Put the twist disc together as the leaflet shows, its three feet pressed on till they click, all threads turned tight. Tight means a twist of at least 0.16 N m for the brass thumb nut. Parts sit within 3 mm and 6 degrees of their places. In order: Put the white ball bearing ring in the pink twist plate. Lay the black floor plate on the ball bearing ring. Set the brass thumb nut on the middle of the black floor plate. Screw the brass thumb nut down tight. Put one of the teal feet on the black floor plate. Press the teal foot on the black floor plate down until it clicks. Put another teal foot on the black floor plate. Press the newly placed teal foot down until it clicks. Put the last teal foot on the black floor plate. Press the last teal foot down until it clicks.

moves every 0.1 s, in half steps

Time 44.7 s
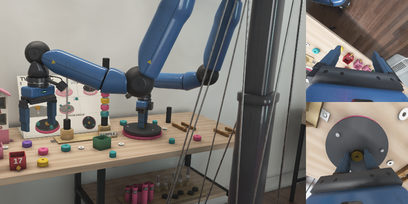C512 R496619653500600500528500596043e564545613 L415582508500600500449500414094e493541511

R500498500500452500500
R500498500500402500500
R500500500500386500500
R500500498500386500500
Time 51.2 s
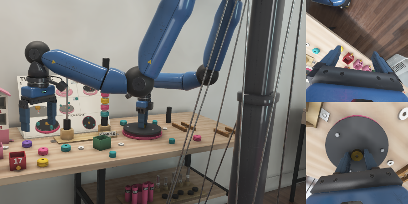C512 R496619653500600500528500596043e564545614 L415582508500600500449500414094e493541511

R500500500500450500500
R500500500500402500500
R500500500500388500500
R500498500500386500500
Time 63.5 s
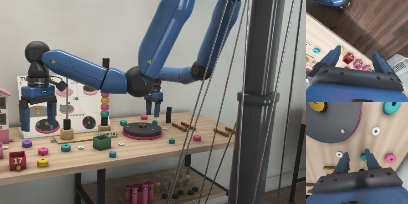C512 R509615690500600500425500566049e560541629 L415582508500600500449500414094e493541511

R521508557500468500500
R512504533500480498500
R505502514
R500500504502498500500
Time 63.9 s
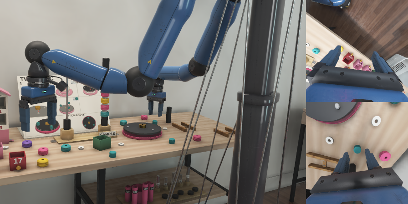C512 R512616699500600499415501552049e558538636 L415582508500600500449500414094e493541511

hold
hold
R500510500
R500524502
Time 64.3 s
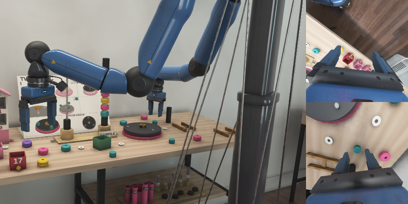C512 R512617698500600500414500552049e558538636 L415582508500600500449500414094e493541511

R500534504
R500542504500500500496
R500538502
R500526500
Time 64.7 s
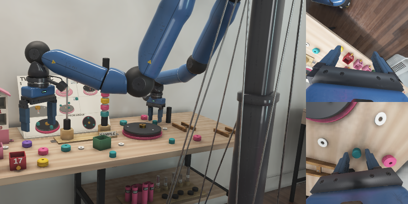C512 R512625699500600500414500552049e555536639 L415582508500600500449500414094e493541511

R500512500
R500502500
hold
R500500500500500500477
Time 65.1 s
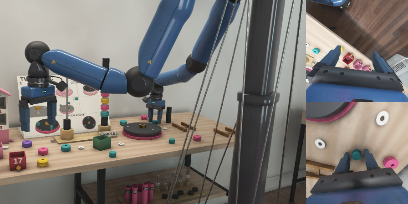C512 R512627699500600500414500552045e555536640 L415582508500600500449500414094e493541511

R500500500
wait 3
R500498500500500500494
hold
hold
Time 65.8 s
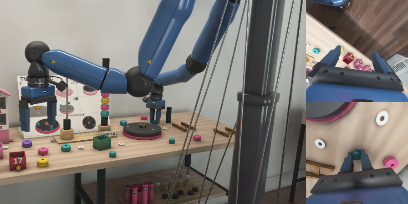C512 R512627699500600500414500552025e555536640 L415582508500600500449500414094e493541511

hold
R502486498
R500470494500498500500
R491454472500494500500
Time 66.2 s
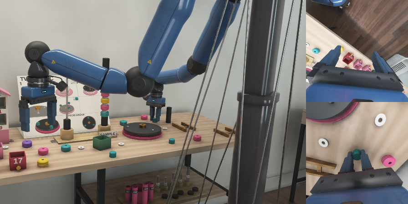C512 R512623698500600500414500551025e556537638 L415582508500600500449500414094e493541511

R479444447500488500500
R470444425500480500500
R466450412498476500500
R466454412498478500500
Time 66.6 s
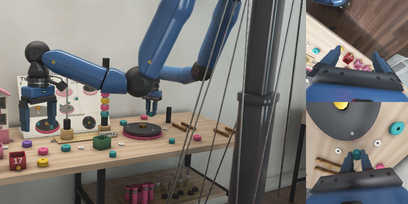C512 R505611681500600500407500537025e560542626 L415582508500600500449500414094e493541511

R470460421498480500500
R479472443498486500500
R486486467500492500500
R493496484500496500500
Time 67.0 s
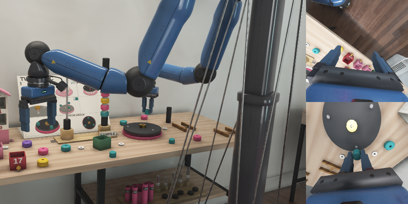C512 R501605670500600501404500528025e562544619 L415582508500600500449500414094e493541511

R500504496
R500504500
R500502500
hold
hold
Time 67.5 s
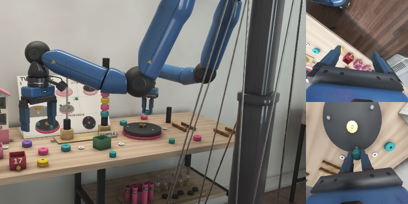C512 R501606670500600500404500528025e562544619 L415582508500600500449500414094e493541511

hold
R500514500500500500490
R502530500
R502542502
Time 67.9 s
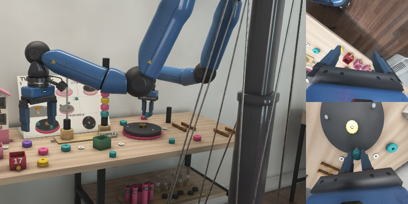C512 R501611670500600500404500528025e562544619 L415582508500600500449500414094e493541511

R500546502
R500538500
R500524500
R500512500
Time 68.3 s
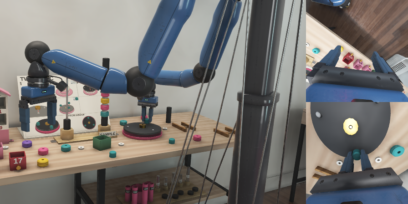C512 R501618670500600500404500528025e561544620 L415582508500600500449500414094e493541511

hold
hold
R500500500500500500510
hold
hold
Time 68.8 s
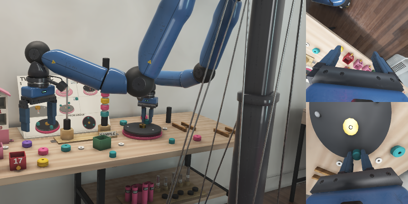C512 R501618670500600500404500528029e561544620 L415582508500600500449500414094e493541511

hold
hold
R500498500
R500496500
R500484500
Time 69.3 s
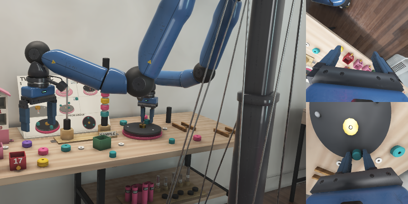C512 R501618670500600500404500528036e561544620 L415582508500600500449500414094e493541511

R500472500
R500474498
R500482498
hold
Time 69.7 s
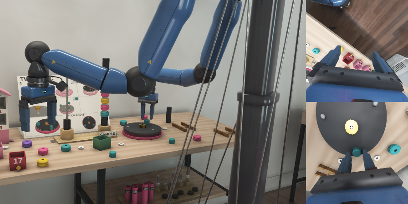C512 R501613670500600500404500528036e562544619 L415582508500600500449500414094e493541511

hold
R502500500500500500464
hold
hold
hold
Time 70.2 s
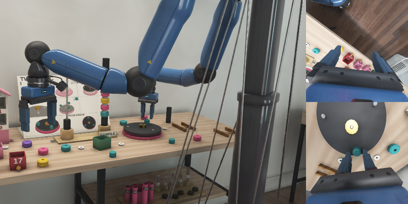C512 R501613670500600500404500528035e562544619 L415582508500600500449500414094e493541511

hold
hold
hold
hold
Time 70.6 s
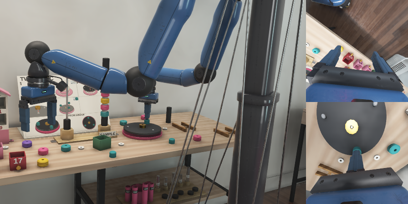C512 R501613670500600500404500528000e562544619 L415582508500600500449500414094e493541511

R500500500
R500510500
R500520500
R500524500
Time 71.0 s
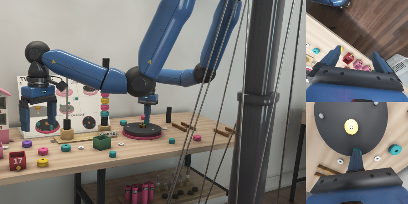C512 R501615670500600500404500528000e562544620 L415582508500600500449500414094e493541511

R500528498
R500534498
R500538498
R500542498
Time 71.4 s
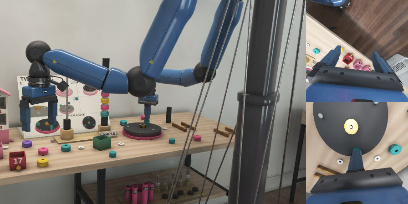C512 R501615670499600501404499528000e561543620 L416582508500600500448500414094e493541511

hold
R500544498
R494506506500500500510
R494506506500500500505
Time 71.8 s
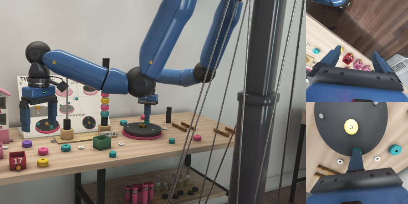C512 R501615671500600500404500528000e561544620 L415582508500600500449500414094e493541511

hold
L500500500
hold
R506504498
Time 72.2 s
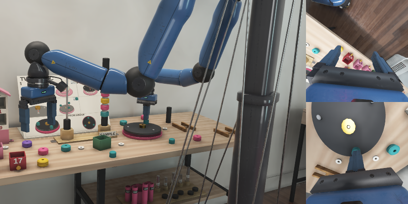C512 R500615671499600500404499528000e561543621 L415582508500600500449500414094e493541511

R504502500
hold
R500500500
R506492496
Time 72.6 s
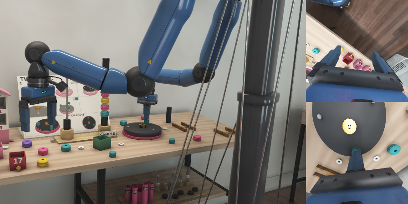C512 R501615671500600500404500528000e561544620 L415582508500600500449500414094e493541511

R514480489500498498508
R528478463502492500500
R547484432504484502526
R560492409504478502500
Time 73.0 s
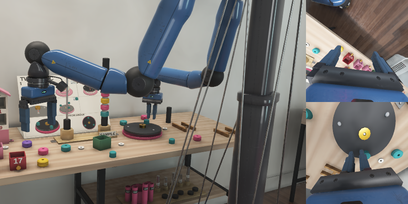C512 R508611660499600502402499520025e570546612 L415582508500600500449500414094e493541511

R565498399502476502526
R567508397502476500500
R565514397500476498510
R561518401496476498500
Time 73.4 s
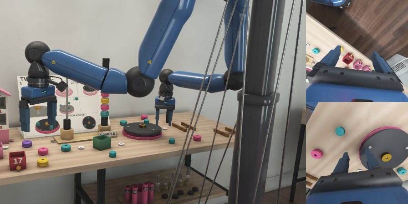C512 R523613637499600503400499501050e591546598 L415582508500600500449500414094e493541511

R558520409494478498500
R547518430496482498500
R530512453496488498500
R513506475
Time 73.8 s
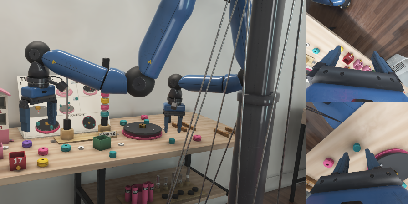C512 R532616623500600500401500489050e604543595 L415582508500600500449500414094e493541511

hold
hold
hold
hold
R502500500
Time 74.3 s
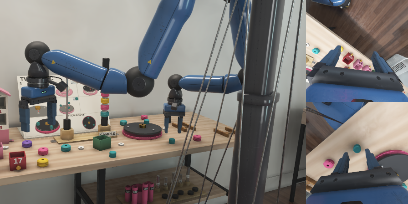C512 R532616623500600500401500489050e605543595 L415582508500600500449500414094e493541511

R502504500
R500514500
R498524500500498500497
R498536498
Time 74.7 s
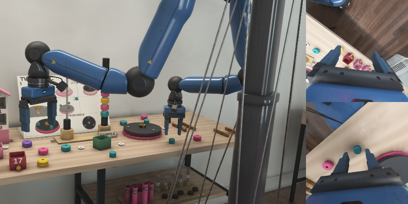C512 R532619623500600500401500489050e604543595 L415582508500600500449500414094e493541511

R498542498
R500536500
R502524500
R500510500
